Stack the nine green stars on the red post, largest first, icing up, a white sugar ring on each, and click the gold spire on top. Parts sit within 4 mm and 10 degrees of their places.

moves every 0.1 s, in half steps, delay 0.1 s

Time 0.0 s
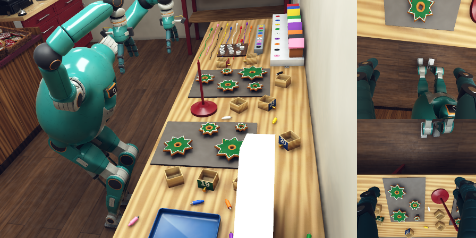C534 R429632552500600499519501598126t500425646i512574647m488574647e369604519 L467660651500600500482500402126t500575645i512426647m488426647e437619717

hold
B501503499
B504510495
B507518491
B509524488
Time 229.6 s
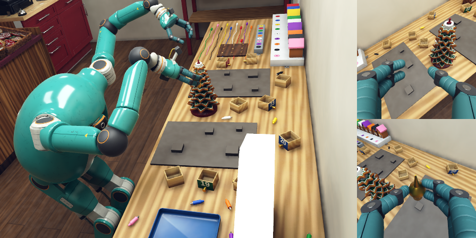C534 R492646532574559532539500408021t500480645i512517647m488519647e425652452 L485645627561563452426523436039t500529646i512473646m488472647e386638682

R507470600500490500500
R507472598502490500500
R505478594502492500500
R505482588500494498500
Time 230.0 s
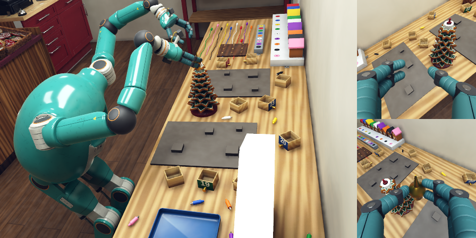C534 R494640554571559538546501411021t500480645i512517647m488519647e431645470 L485645627561563452426523436039t500529646i512473646m488472647e386638682

R505488582
R504496574
R504502562
R503506548
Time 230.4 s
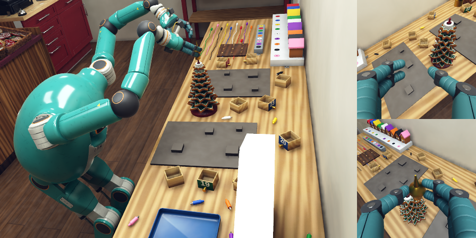C534 R495638572571559539548500412021t500480645i512517647m488519647e433640486 L485645627561563452426523436039t500529646i512473646m488472647e386638682

R503510532
R501512518
R500510506
R500506500
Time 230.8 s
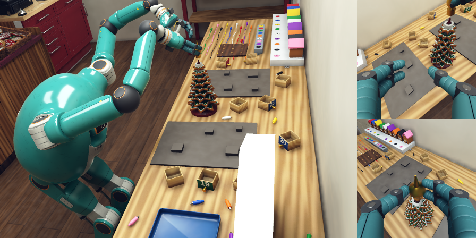C534 R495640578571559539548500412021t500480645i512517647m488519647e433640492 L485645627561563452426523436039t500529646i512473646m488472647e386638682

hold
hold
R500504500
R498506500
R498508500
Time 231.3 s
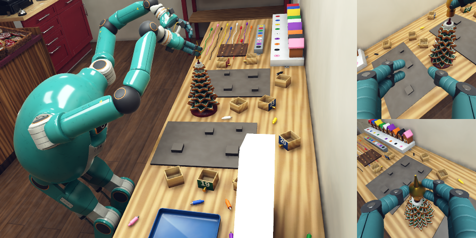C534 R495640578571559539548500412021t500480645i512517647m488519647e433640492 L485645627561563452426523436039t500529646i512473646m488472647e386638682

R498510500
R498512500
R500512500
R500510500500500502500
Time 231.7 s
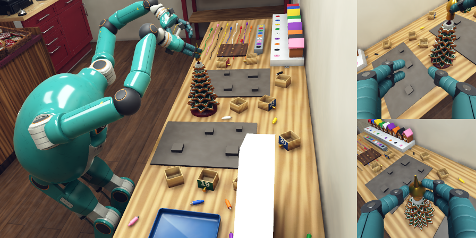C534 R495643578571559539548500412021t500480645i512517647m488519647e434642491 L485645627561563452426523436039t500529646i512473646m488472647e386638682

R500506500
R500504500
hold
R500500500
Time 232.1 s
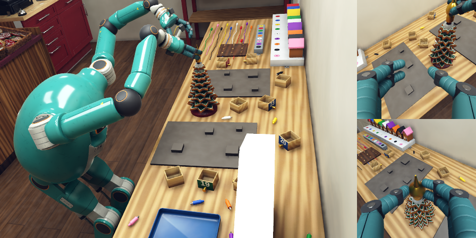C534 R495644578570559539548501412021t500480645i512517647m488519647e434642491 L485645627561563452426523436039t500529646i512473646m488472647e386638682

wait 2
R500502500i500486494m500486495
R500504500
R500508500
R500508500
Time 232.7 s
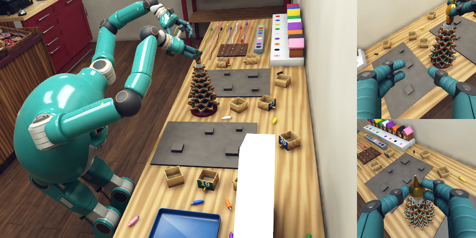C534 R495645578570559539548501412021t500480645i512517646m488519647e434643491 L485645627561563452426523436039t500529646i512473646m488472647e386638682

R500510500
R502514500t500520492i500485494m500484495
R502516500t500523490i500483493m500482494
R502518500t500525489i500481492m500481493
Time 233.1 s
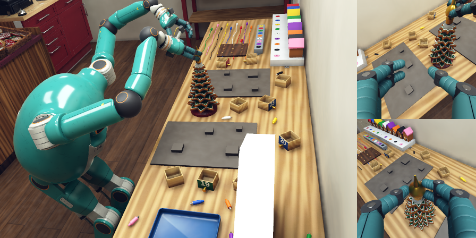C534 R495645578571558539548501412021t500480645i512517646m488519646e434643491 L485645627561563452426523436039t500529646i512473646m488472647e386638682

R502520500
hold
R502520500
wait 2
R502518500
R502514500
R502508500
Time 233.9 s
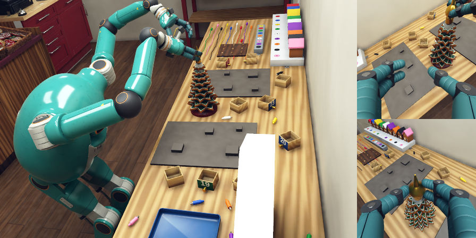C534 R495646578571558540548501412020t500480645i512517646m488518646e434644490 L485645627561563452426523436039t500529646i512473646m488472647e386638682

R502504500
R502500500
R500498500
hold
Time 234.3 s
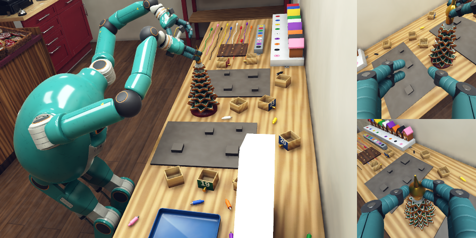C534 R495645578570559539548501412020t500480645i512517646m488519646e434643491 L485645627561563452426523436039t500529646i512473646m488472647e386638682

Rt500519492i500486494m500485495
Rt500517493i500487495m500486496
hold
Rt500513495i500490496m500489496
Rt500505499i500497499m500496499
R502500500t500499500i500501500m500501500
Rt500498500i500502500m500502500
R502502500t500497500i500503500m500503500
Rt500496500i500504500m500504500
R500502500t500488499i500513500m500512499
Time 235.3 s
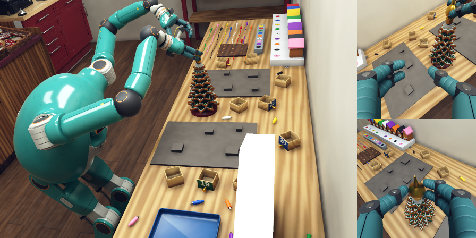C534 R495645578570559539548501412027t500477646i512520646m488522647e434643491 L485645627561563452426523436039t500529646i512473646m488472647e386638682

R494498496i500512500
R490492494t500493500m500508500
R484484491
R476480487i500502500
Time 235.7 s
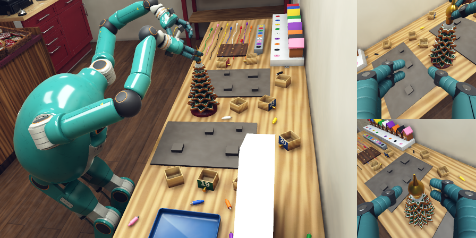C534 R494644577570559539548501412049t500466645i512531646m488532647e434643490 L485645627561563452426523436039t500529646i512473646m488472647e386638682

R469478481
R471478475
R471480463
R470484449
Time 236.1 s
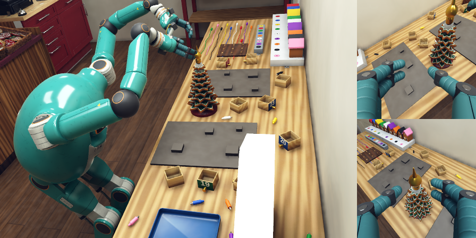C534 R487639572571559539548501412050t500466646i512533646m488533647e433640486 L485645627561563452426523436039t500529646i512473646m488472647e386638682

R472488439
R472490433
R474490433
R476490439
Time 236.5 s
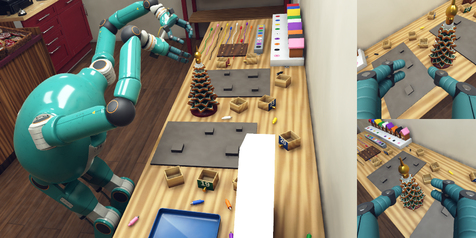C534 R481636558571559539548501412050t500466646i512533646m488533647e431640474 L485645627561563452426523436039t500529646i512473646m488472647e386638682

R481494455
R487496470
R496498486
hold
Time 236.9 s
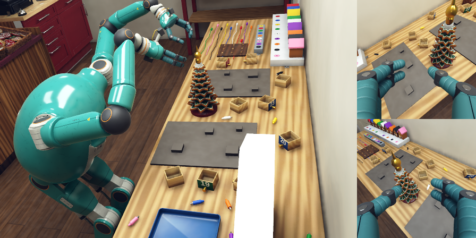C534 R477635549571559539548501412050t500466646i512533646m488533647e428641464 L485645627561563452426523436039t500529646i512473646m488472647e386638682

R500500500
hold
hold
hold
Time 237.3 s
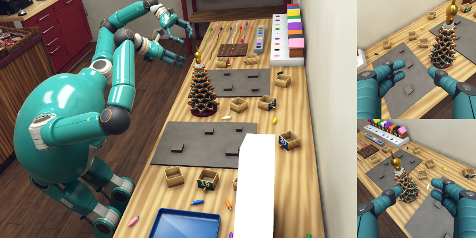C534 R477635549570559539548501412050t500466646i512533646m488533647e428641464 L485645627561563452426523436039t500529646i512473646m488472647e386638682

hold
hold
hold
hold
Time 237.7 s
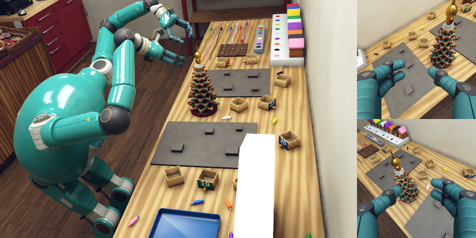C534 R477635549570559539548501412050t500466646i512533646m488533647e428641464 L485645627561563452426523436039t500529646i512473646m488472647e386638682

done
